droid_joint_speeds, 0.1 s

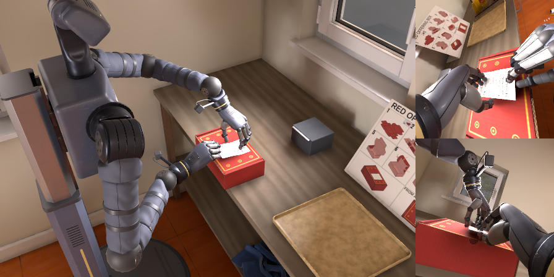R joints -16 17 -44 113 -103 -40 114, 424 -29 861, 85 26 -45, 50 -13 86, 5, tips 16 32 125, 16 61 125, 7 44 74, -10 40 66, -21 39 60. L joints 60 28 -76 98 61 -57 6, 505 -12 851, -1 2 -100, -47 88 2, 47, tips 15 -17 124, 21 -82 126, 4 -77 126, -12 -77 122, -28 -78 109. Torso joints 686. Base. Camera -63 -1022 1808, 33 71 -63, 89 -45 -5

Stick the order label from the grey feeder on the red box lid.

[-0.15, 0.12, -0.07, 0.12, -0.11, -0.11, 0.07, 0.94, 0.000, 0.000, 0.000, 0.000, 0.000, 0.000, 0.000, 0.000, 0.000, 0.000, 0.000, 0.000, 0.000, 0.000, 0.000, 0.00, 0.00, 0.00, 0.01, -0.01, 0.00, 0.01, 0.49, 0.000, 0.000, 0.000, 0.000, 0.000, 0.000, 0.000, 0.000, 0.000, 0.000, 0.000, 0.000, 0.000, 0.000, 0.000, 0.000, 0.000, 0.000, 0.00]
